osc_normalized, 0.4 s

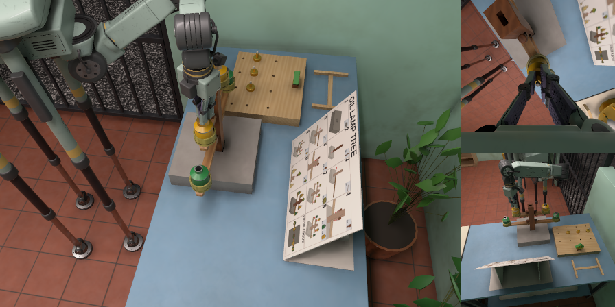R 539 -326 332, -1 2 -100, 65 -76 -3, 9. Base. Camera 518 -953 1033, 8 57 -82, 98 -18 -4

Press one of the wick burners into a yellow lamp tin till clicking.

[0.006, 0.015, 0.045, -0.017, 0.009, 0.001, 1.00, 0.000, 0.000, 0.000]
